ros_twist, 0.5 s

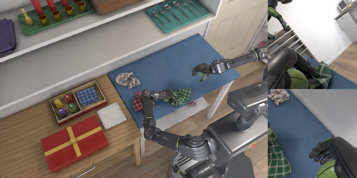R 451 -115 1003, 0 0 -100, 98 19 0, 45, tips 15 17 124, 21 77 125, 4 77 125, -13 77 122, -27 80 110. L 451 45 829, -24 -57 -78, 30 72 -62, 0, tips 14 -40 125, 23 -51 126, 4 -50 126, -13 -47 121, -27 -49 109. Base. Camera -128 622 2206, 49 -23 -84, -47 -88 -4

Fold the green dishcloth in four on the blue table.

right_twist: {linear: {x: 0.001, y: -0.021, z: 0.000}, angular: {x: 0.33, y: -0.02, z: -0.11}}
right_gripper: {position: 0.036}
right_thumb: {thumb_x: 0.000, thumb_y: 0.006, thumb_z: 0.000}
right_index: {index_x: 0.000, index_y: -0.005, index_z: 0.000}
right_middle: {middle_x: 0.000, middle_y: -0.008, middle_z: 0.000}
right_ring: {ring_x: -0.002, ring_y: -0.010, ring_z: 0.000}
right_little: {little_x: 0.000, little_y: -0.011, little_z: 0.000}
left_twist: {linear: {x: 0.015, y: -0.003, z: 0.119}, angular: {x: 0.22, y: -0.06, z: 0.21}}
left_gripper: {position: 0.000}
left_thumb: {thumb_x: 0.000, thumb_y: 0.000, thumb_z: 0.000}
left_index: {index_x: 0.000, index_y: 0.000, index_z: 0.000}
left_middle: {middle_x: 0.000, middle_y: 0.000, middle_z: 0.000}
left_ring: {ring_x: 0.000, ring_y: 0.000, ring_z: 0.000}
left_little: {little_x: 0.000, little_y: 0.000, little_z: 0.000}
cmd_vel: {linear: {x: 0.000, y: 0.000}, angular: {z: 0.000}}
